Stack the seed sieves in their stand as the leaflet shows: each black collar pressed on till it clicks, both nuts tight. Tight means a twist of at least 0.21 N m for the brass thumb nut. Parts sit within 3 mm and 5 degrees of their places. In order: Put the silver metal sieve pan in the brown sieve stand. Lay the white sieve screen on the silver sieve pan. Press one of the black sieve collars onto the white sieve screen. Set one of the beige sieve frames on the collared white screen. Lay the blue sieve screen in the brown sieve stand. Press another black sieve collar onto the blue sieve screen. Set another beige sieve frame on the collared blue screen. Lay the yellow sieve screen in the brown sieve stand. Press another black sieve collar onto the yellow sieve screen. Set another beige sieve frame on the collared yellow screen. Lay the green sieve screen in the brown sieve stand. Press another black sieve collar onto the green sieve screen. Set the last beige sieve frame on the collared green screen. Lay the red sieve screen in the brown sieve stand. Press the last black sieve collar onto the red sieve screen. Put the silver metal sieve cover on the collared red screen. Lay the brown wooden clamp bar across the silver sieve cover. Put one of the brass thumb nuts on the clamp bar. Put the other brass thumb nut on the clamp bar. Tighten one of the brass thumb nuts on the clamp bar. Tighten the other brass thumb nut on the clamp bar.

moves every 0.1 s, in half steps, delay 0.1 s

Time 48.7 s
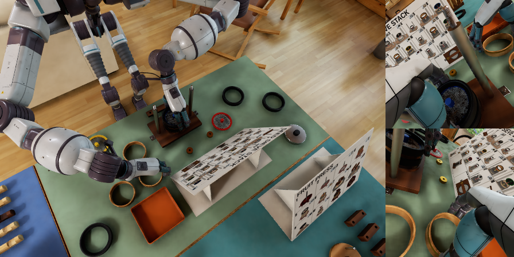C562 R460727314500600500598500519097t521499654i534617655m509617654e334685352 L485713375500600500442500581104t521504653i533378656m509381654e547646482

Rt500498500i500496500m500501500
Rt500501500i500501500m500499500
Rt500507501i500499500m500497500
Rt500515501i499496501m500493500
Rt500516501i499493501m500492500 Lt500489502i500503501m501509501
Rt500514501 Lt500496500i500501500m500503500
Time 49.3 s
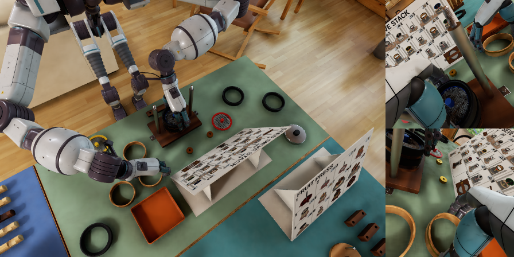C562 R460727314500600500598500519093t521501654i534615655m509615654e334685352 L485713375501600500442500581104t521504653i533377656m509381654e547646482

Rm500491500 L500506500t500501500i499500500m500499500
Ri500493500 Li500499500
L500504500m500499500
Lt500500501i500499500m500499500
R500498500 Lt500502500i500499500m500497500
R502478501 L500500500t501506499i500499499m500492500
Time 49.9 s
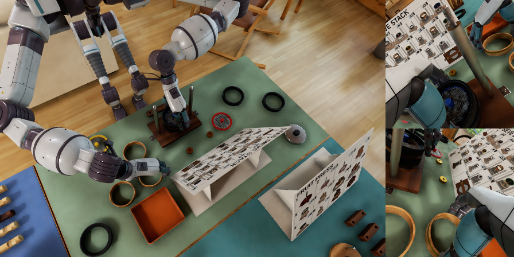C562 R460727314500600500598500519092t521501654i534614655m509614655e334685352 L485713375500600500442500581110t521507653i533374655m509379654e547646482

R504452505500504500500 L500496500t501508498i500497499m500491500
R517444523500516500500 L499474502i500496498
R530452544500528500500 L497448505500502500500t500503499i501494498e501472507
R540460555500534500500 L491444525500506500500i501496499e504470521
R542462556500536500500 L483460550500510500500m500500501e509480537
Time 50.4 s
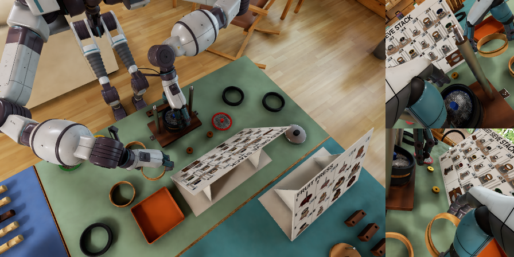C562 R466714322500600500600500500092t521501654i534614655m509614655e334680351 L484704377500600500443500582119t522514651i534371654m509370654e548641484

R546468558500536500500 L480480576500514500500i500499500e517494560
R548466557500536500500 L479490594500516500500t500499500e521494578
R548466557500536500500 L487500605502518501500
R550462558498536499500 L500504606502518501500
R547466559498536499500 L529512596501514503500
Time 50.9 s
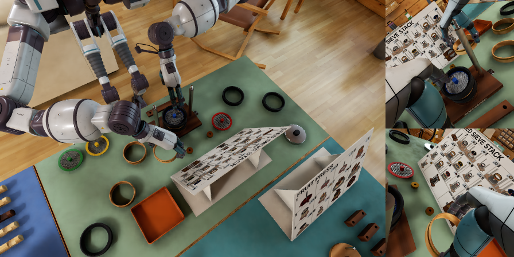C562 R477706336500600501595500470092t521501654i534614655m509614655e340676350 L480702399501600500455501589119t522513651i534372654m509370655e551640500

R545466559500536500500e555478496 L557514582501510503500e506518645
R535472561500536500500 L581516559e498516639
R526476560499536502500 L596514538502500501500e491516619
R515484563499536502500 L603514521502496501500e487514596
R508488568500536500500 L607512510500496500500e487508577
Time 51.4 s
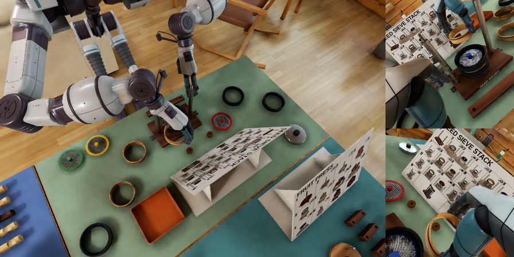C562 R487698352500600500579500439092t521501654i534614655m509614655e353672349 L499705417500600500460500592119t522513651i534372654m509370655e553646536

R495498578500536500500 L608514503500494500500
R487504584499534502500 L608512499500492500500
R482508577499526502500t501514501e536498509 L608512496498492499500
R481512563501514503500 L606512495499492497500
R487508536501506503500 L607512493499492497500
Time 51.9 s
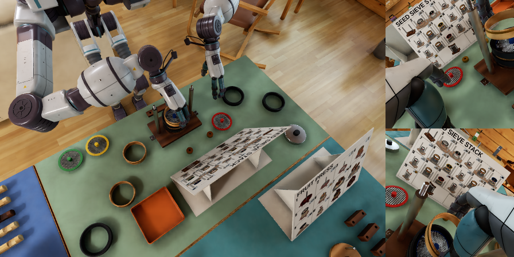C562 R485698373501600500558499418092t521501654i534614655m509614655e364673351 L529709417499600500455499589119t522513651i534372654m509370655e549648551

L606512491500492500500
L606512491500492500500
L607514493499492497500
L607514493499492497500
L607514493498494499500e503496490
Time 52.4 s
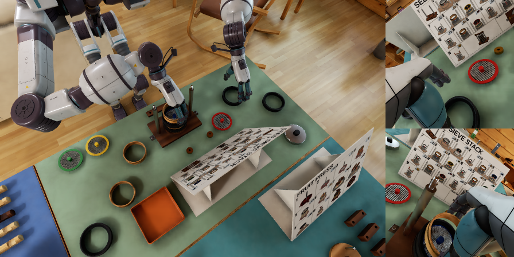C562 R484699376500600500557500418092t522501654i534614655m509614655e366673351 L558712415500600501449499586119t522513651i534372654m509370655e549649553

L605514492498494499500
L605514492499494497500
L607516493499494497500
L607516493498494499500
L605516492498494499500
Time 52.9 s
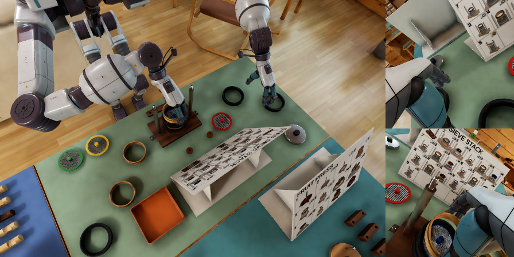C562 R483699376500600500557500418092t522501654i534614655m509614655e366673351 L587716414499600501444499583119t522513651i534372654m509370655e550650548

L602516493e509498459
L585514492499498497500
L560510495
L531506497
L512502500
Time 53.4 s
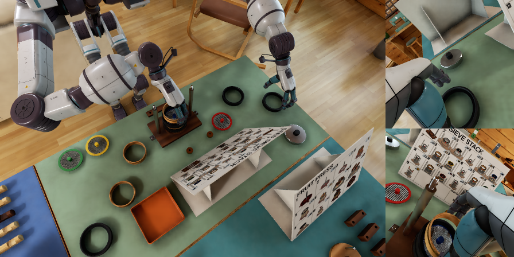C562 R483699376500600500557500418092t522501654i534614655m509614655e366673351 L610720412499600500442499582119t522513651i534372654m509370655e552650539

hold
R500500500
hold
hold
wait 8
R498508503
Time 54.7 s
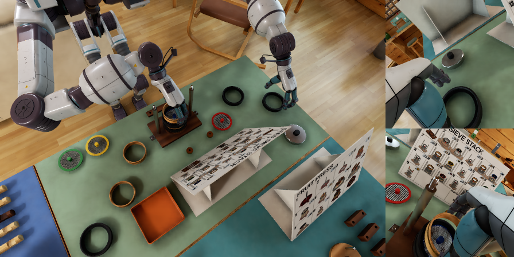C562 R483699376500600500557500418092t522501654i534614655m509614655e365673351 L610720412500600500442500582119t522513651i534372654m509370655e552650539

R497514505
R498518503
R500516500
R500516500
R500514500
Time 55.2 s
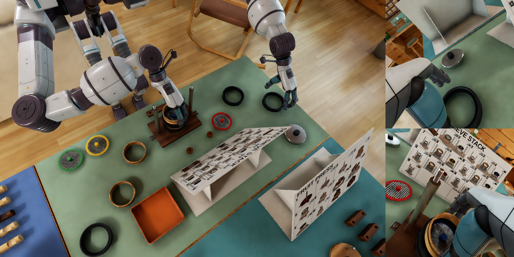C562 R483703376500600500557500418092t522501654i534614655m509614655e365675352 L610720412500600500442500582119t522513651i534372654m509370655e552650539

R500512500
R500510500
R500510500
R500508500
R500506500
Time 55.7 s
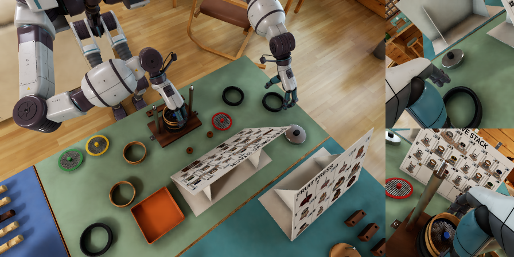C562 R483706376500600500557500418092t522501654i534614655m509614655e364677352 L610720412500600500442500582119t522513651i534372654m509370655e552650539

R500506500
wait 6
R499502502t500512501i499495501m500494500
R499500502t500505500i500498500m500497500
R500500500t500499500i501500500m500500501
Ri500501500m500501500
R500498500
Rt500500501i499501500m500501499
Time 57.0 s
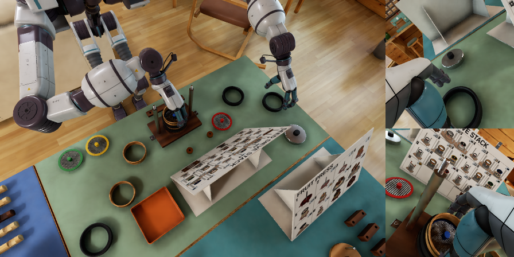C562 R483707376500600500557500418096t522499654i534615655m509615655e364678352 L610720412500600500442500582119t522513651i534372654m509370655e552650539

Rt500498500i500502500m500502500
R500494500t500493500i500507500m500508500
R500470500t500491499i500509500m500510500
R495448504i500508500e506468494
R478452522500496500500t500498500e495470493
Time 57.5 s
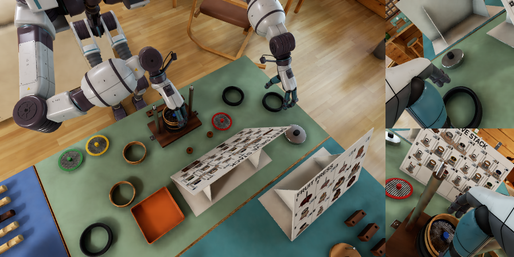C562 R483704376500600500557500418110t521492654i534622655m509623655e365677352 L610720412500600500442500582119t522513651i534372654m509370655e552650539

R454470541500494500500t500501500i500498500m500498500e479488493
R431488553500494500500t500505500i500493500m500494500e463502493
R417496554500492500500t500508500i500491499m500491500e446484490 L498498499
R405504543501494503500t500510500i500490499m500489500e425466486
R399510526501496503500t500511500i500490500m500489500e412478490
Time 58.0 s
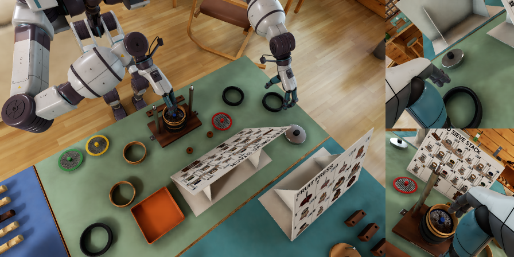C562 R469697387501600499561499421104t522495653i534619655m509620655e357672349 L610720412500600500442500582119t522513651i534372654m509370655e552650539

R399518496t500511500i500490500m500489500e395500496
R403524469503500502500t500511500i500490500m500489500e379508503
R410526447503502502500t500511500i500489500m500489500e372506511
R416526437502504501500t500511500i500489500m500489500e370504519
R420526430502506501500t500510500i500489500m500489500e375502526
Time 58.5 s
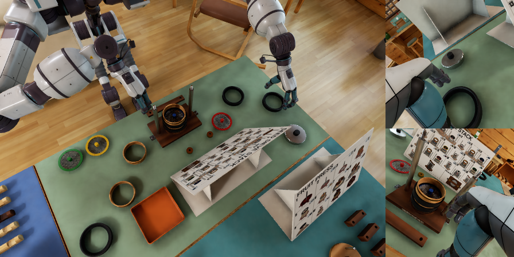C562 R443701384500600500562500422071t522512653i534603654m509603655e327670349 L610720412500600500442500582119t522513651i534372654m509370655e552651539

R424528427501506503500t500509500i500489500m500489500e384506531
R423530429499506502500t500509500i500489500m500489500e387512538
R422532431500506500500t500509500i500495500m500495500
R420532434500504500500t500509500i500495500m500495500
R418534438500504500500t500500499i500498500
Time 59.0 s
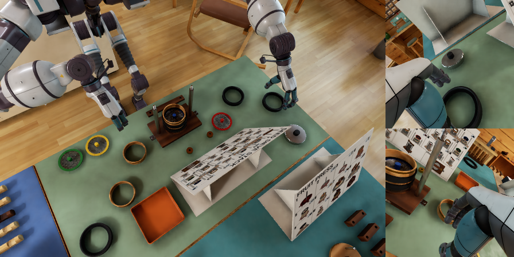C562 R422709365500600500558501418040t522526653i534587655m509587655e295672359 L610720412500600500442500582119t522513651i534372654m509370655e552651539

R419536441t500504499i499494499m500494499e402480555
R422536443498504499500t500501500i500498500m500498500e410476555
R436530450t500503501
R453524462t500500501m500499500
R477512480t500506499i500497499m500497499
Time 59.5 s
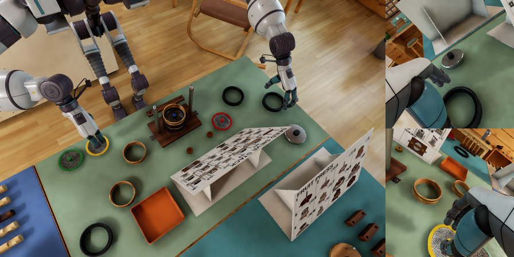C562 R401718349500600500555500417031t522531653i534583654m509583654e270668373 L610720412500600500442500582119t522513651i534372654m509370655e552650539

R494504494t500501500i500501500m500501500
R500500500i500501500
hold
hold
hold
R503510504
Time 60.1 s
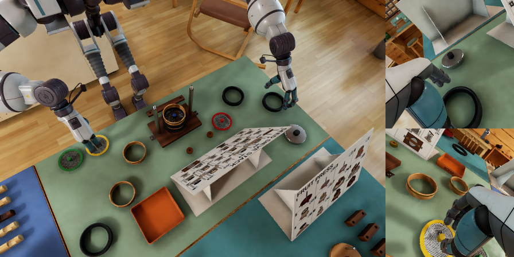C562 R398720347500600500555500417031t522533653i534583654m509583654e267667375 L610720412500600500442500582119t522513651i534372654m509370655e552650539

R502520508
R502528505
R501530503t500502500i500499500m500498500
R500524500t500506500i500496500m500495500
R500512500
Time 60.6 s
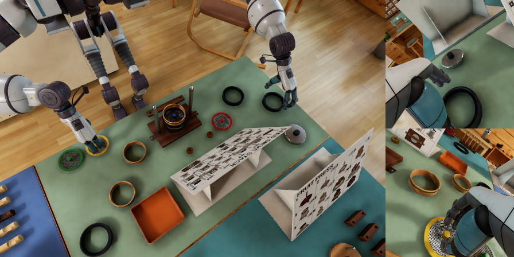C562 R398725348500600500555500417030t522533653i534583654m509583654e267669375 L610720412500600500442500582119t522513651i534372654m509370655e552650539

R500504500t500505500i500496500m500495500
Rt500505500i500496500m500495500
Rt499505500i500496500m500495500
Rt499505500i500495500m500495500
Rt500505500i500495500m500495500
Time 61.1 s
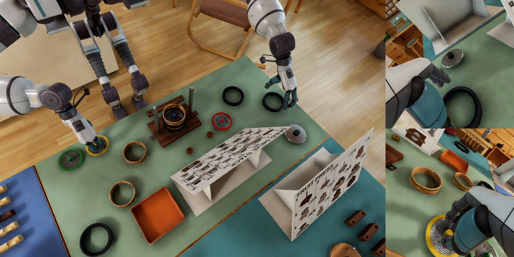C562 R398727348500600500555500417015t522541653i534577654m509575655e267669375 L610720412500600500442500582119t522513651i534372654m509370655e552650539

Rt500505500i500495500m500495500
Rt500500499i500495500m500500499
Ri500495500m500500499
Ri500497500
Rt501509498i499499499m500496499
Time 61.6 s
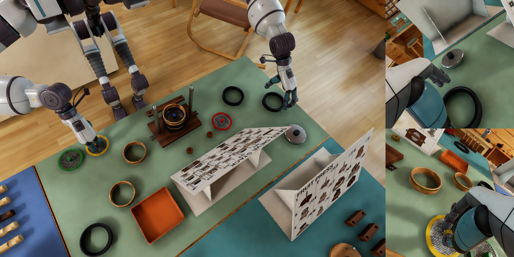C562 R398727348500600500555500417008t521543653i534570655m509573654e267669375 L610720412500600500442500582119t522513651i534372654m509370655e552650539

Rt501514497i499498498m500494498
Rt501513497
Ri499495498m499493497
hold
Rt501511497
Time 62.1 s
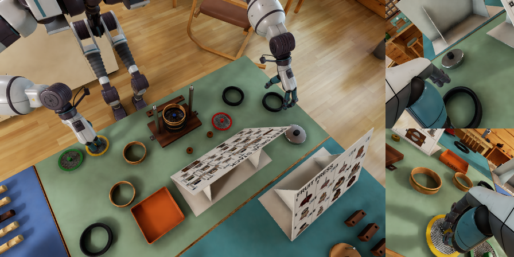C562 R398727348500600500555500417005t522546653i534570654m509572655e267669375 L610720412500600500442500582119t522513651i534372654m509370655e552650539

R500496500
R503472502
R510448506
R535442524e534492471
R563446542e564502451
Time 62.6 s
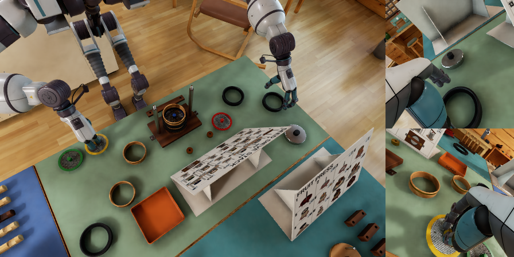C562 R399721348500600500555500417005t522546653i534570654m509572654e268668374 L610720412500600500442500582119t522513651i534372654m509370655e552650539

R580452554t500512496m500492497
R586460560501498503500t501514495i499494498
R587464562t501515495m500491496
R587466565500498500500e617512446
R585468568i498494498e623504452
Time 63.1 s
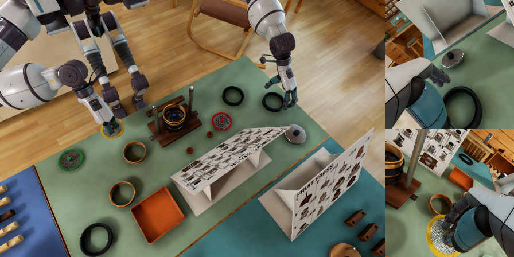C562 R419709363500600500556500417004t522546653i534570654m509572655e292672360 L610720412500600500442500582119t522513651i534372654m509370655e552650539

R584468568500498500500e628502459
R587468565e636500466
R588470563e638496474
R592470556e638492483
R596470545e629466487
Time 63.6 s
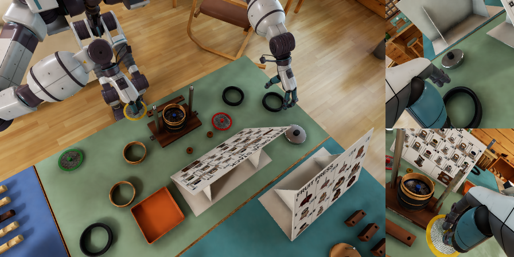C562 R443700381500600500557500418004t522546653i534570654m510572655e328672349 L610720412500600500442500582119t522513651i534372654m509370655e552650539

R602474527e615446491
R604478506e603458500
R604486478501502498500e586480507
R597494458e566492509
R574502450e543500508
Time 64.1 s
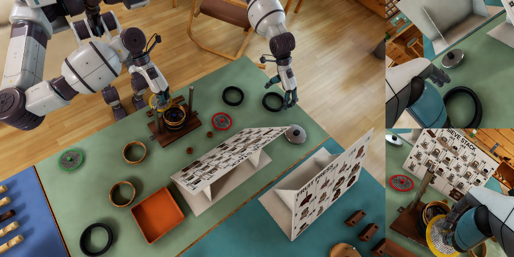C562 R471694385499600500556501417004t522546653i534570654m510572655e359663348 L610720412500600500442500582119t522513651i534372654m509370655e552650539

R550506455499502497500t500514495m499490495e520504505
R523506472e508502502
R506502490
R499500497
hold
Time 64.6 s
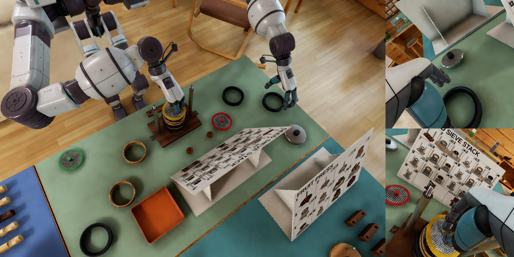C562 R483695377499600501555501417004t522546653i533569654m509572654e366663349 L610720412500600500442500582119t522513651i534372654m509370655e552651539

hold
hold
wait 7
Rt499514495i499495498
hold
R500510500 L502508497
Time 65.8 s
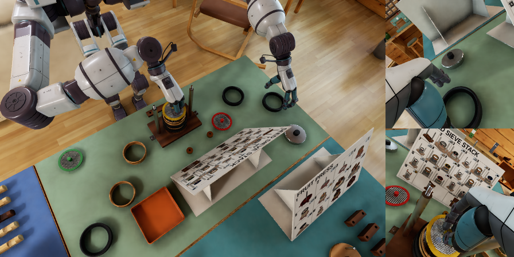C562 R483694376500600500555500417004t522546653i533569654m509572654e365663349 L610720412500600500442500582119t522513651i534372654m509370655e552651539

R501526498 L502518492
R501528498500498500500 L501524494
R501520498 L500526496
R500512500500500500500 L498524499
R499510502 L499522502t500496502i500501500
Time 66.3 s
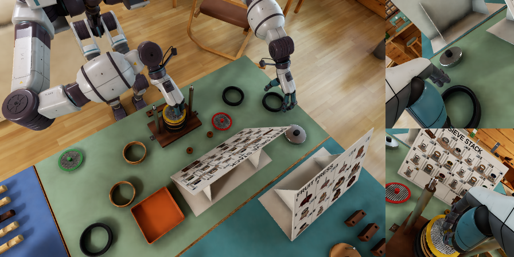C562 R483699376500600500556500417004t521546653i534569654m509572654e364666350 L610725411500600500442500582119t522513651i534372654m509370655e552652537

R499508502 L500518500t500489502i500504500m500504500
R500508500 L500512500i500504500m500505500e501494494
L500506500t500494501i500500499e501494498
R498508499 Lt500501500i501494498m500504499
Lm501504499
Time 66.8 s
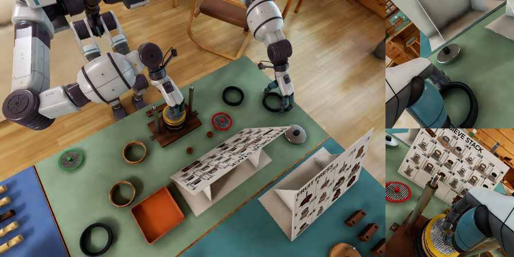C562 R483701376500600500556500417005t521545653i534569654m509571654e364667350 L610728411500600500442500582110t521507653i533379656m509374655e552652537

R501508498 Lm501505500
Lm500506500
Rt499515496i499497500m499490496 Lm500506501
Lm500505500
Lt500496501i500496499m500501500
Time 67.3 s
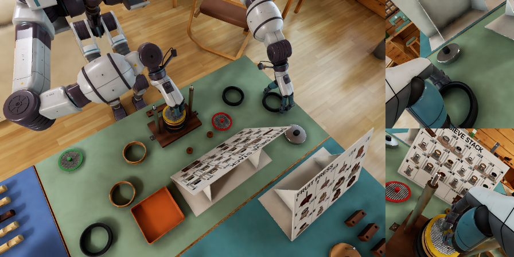C562 R483701376500600500556500417005t521545653i534569654m509571654e364667350 L610728411500600500442500582109t522509653i534377656m509382654e553652537

Lt500489502i500499500m500503500
Lt500483503i500502501m500506500
Lt500482502i499505501m500508500
Lt499485502m500510500
L501502498
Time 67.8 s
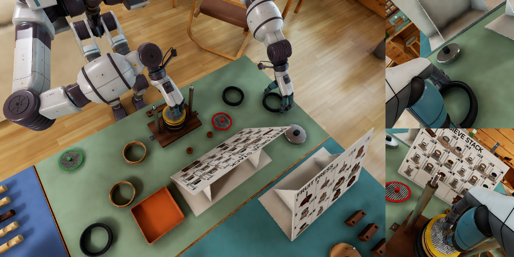C562 R483701376500600500556500417004t521545654i533569654m509571654e364667350 L610728411500600500442500582105t522504654i534377656m509381654e553652537

L502504497i500503501
Lt500485502i500502501
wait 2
R501508498t499509497i500498499m500493497
R501506498t500502499i500499499m500498499
Rt500499500i500501500m500501500
R500504500e497494501 L500498500
Rt500499500i500502500m500502500 L497472498
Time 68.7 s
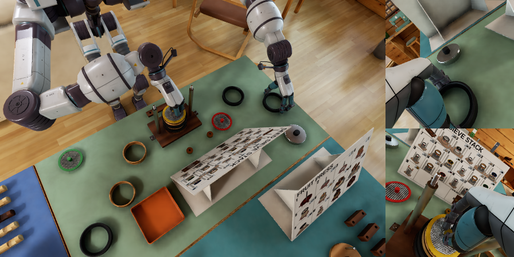C562 R483701376500600500556500417006t521544654i534569654m509572654e365667350 L610728411500600500442500582105t521505654i533378656m509382655e553652536

Ri500502500 L491444492
R498500499t500497500i500504500m500504500 L464430482
R498492499 L440432469
R499466497t500495499i500507500m500506500 L422442459
R498436495t500494499i500508500m500507500 L414454454502498501500
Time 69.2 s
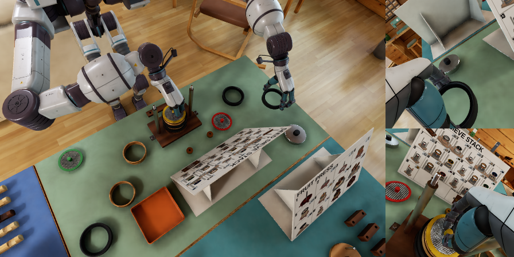C562 R483700376500600500556500417013t521541654i534573654m509576654e364666350 L603715407500600500442500581105t521505654i534378656m509382655e552649538

R491418483t500491499i500510500m500509500e494452494 L412460453e503482474
R480412470t500490500i500510500m500510500e483448493 L412462453e500480470
R470414456t500489500i500510500m500511500e470454492 L411462450e501484466
R463424447t500489500i500511500m500511500e458462493 L410464447e503486458
R455444438t500488500i500511500m500511500e447476493 L412466448e500484454
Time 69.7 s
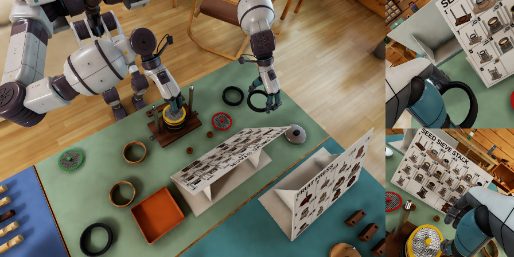C562 R479680370500600500556500417038t521529653i534587654m509589654e361655348 L579704394500600500441500581105t521505654i534378656m509382655e553645531

R446470433500502500500t500488500i500511500m500511500e430488493 L415464448e503482449
R440510435t500488500i500511500m500511500 L413464447e500480447
R439540441t500489500i500511500m500511500 L412466448e498480439
R443566450t500489500i500511500m500511500 L412468448e496478438
R449578460t501489500i500511500m500511500 L409468449e495476435
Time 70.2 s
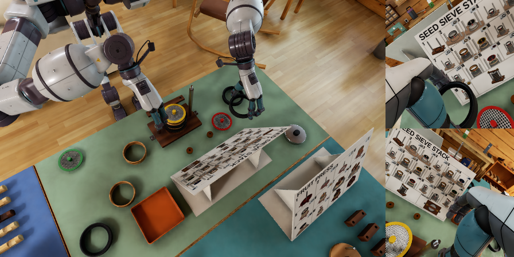C562 R464676353500600500555500417073t521512653i534604654m509606654e342654347 L555694380500600500441500581105t521505654i534378656m509382655e553640517

R451584468t501488500i500511500m500511500 L407470453
R454584472t500488500i500510500m500511500 L407476457
R455586475t500488500i500507501m500511500 L402480461e488480436
R455588477i500505501m500507500 L399486468e485476437
R455588477i500505500m500503500 L395494478
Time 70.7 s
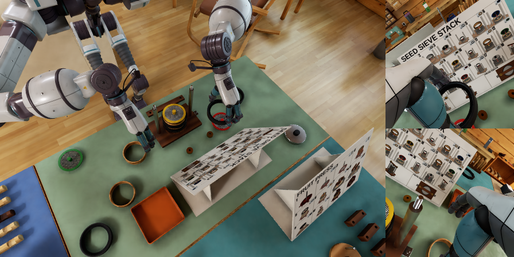C562 R451698344500600500555500417109t521493653i534621655m509624654e324667349 L530687367500600500441500581105t521505654i534378656m509382655e551634499

R459586479e445528517 L396506490
R468572484 L396516501
R476552489 L398522514502502501500
R488526493 L404528529e492502470
L411532537e494500478
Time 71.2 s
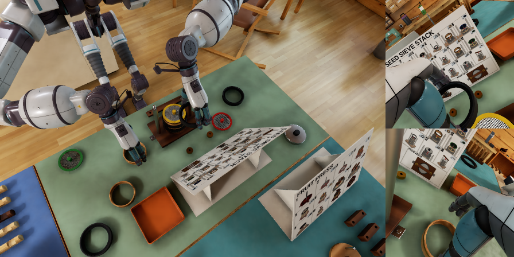C562 R441719339500600500555500416117t521489653i534626655m509627654e311674353 L501689365500600500441500581105t521505654i534378656m509382655e547633486

R500500500 L432528540e496502486
L453522535e499502493
L475512520
hold
R500500500
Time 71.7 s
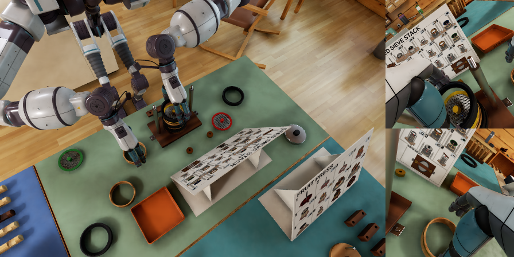C562 R441720339500600500555500416117t521489653i534626655m509627654e310675354 L484695374500600500442500581105t521505654i534378656m509382655e546633483

hold
hold
hold
L499498502
hold
hold
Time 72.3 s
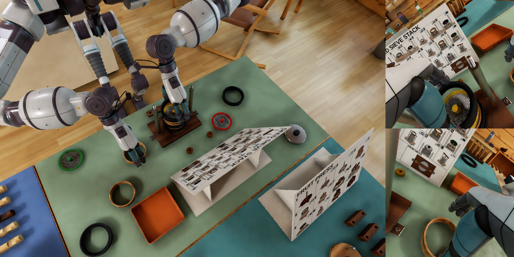C562 R441720339500600500555500416117t521489653i534626655m509627654e310675354 L484695374500600500442499581105t521505654i534378656m509382655e546633483

hold
R500516500 L503508504
R500532500500498500500 L504516505
R500534500 L503518504
R500526500t500502500i500499500m500498500 L500516500
